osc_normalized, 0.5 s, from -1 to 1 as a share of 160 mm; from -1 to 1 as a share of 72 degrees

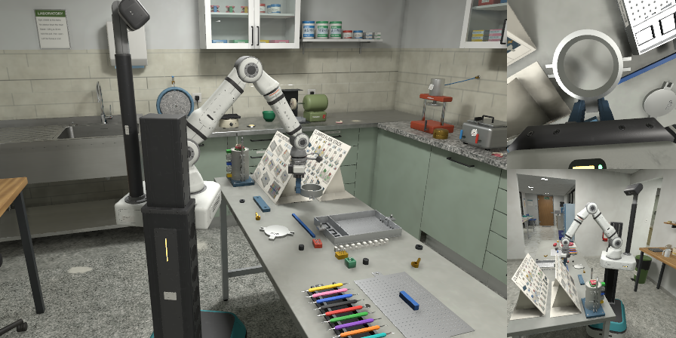R 252 -451 111, 1 -1 -100, -100 -2 -1, 22. Base. Camera -1371 -449 713, 95 11 -30, 12 -99 0

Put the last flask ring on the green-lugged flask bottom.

[0.210, 0.541, 0.546, -0.001, 0.005, 0.068, 1.00, 0.000, 0.000, 0.000]
